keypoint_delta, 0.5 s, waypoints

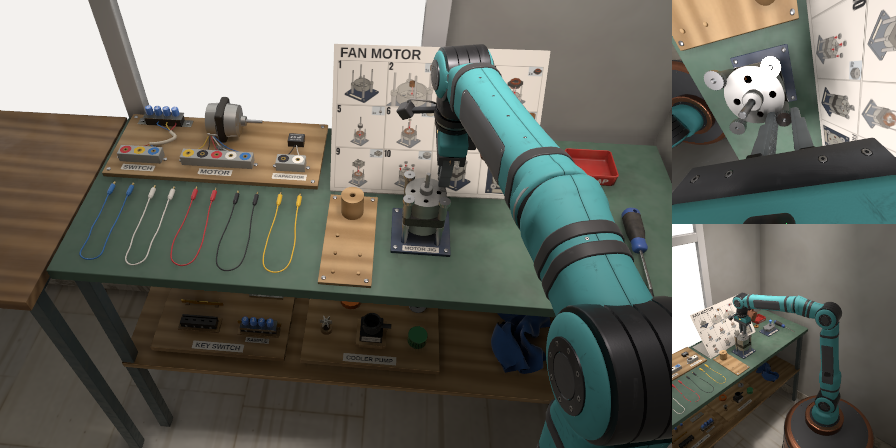R 194 751 789, 0 100 0, 9 0 100, 20. Camera 882, -1 75 67, 100 1 0

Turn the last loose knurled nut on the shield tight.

R501499499540500500459499502
